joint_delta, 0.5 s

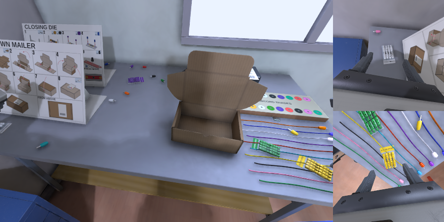R joints 114 86 -123 102 90 -81 -33, 367 -460 92, 0 0 -100, 75 -66 0, 76. L joints 60 73 -68 78 38 -75 86, 471 644 101, 20 67 -71, 96 -30 -1, 83. Torso joints 348. Base. Head 2 43. Camera 123 4 466, 73 3 -68, 4 -100 0

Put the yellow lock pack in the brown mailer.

L508435510333491560452499 B500500500
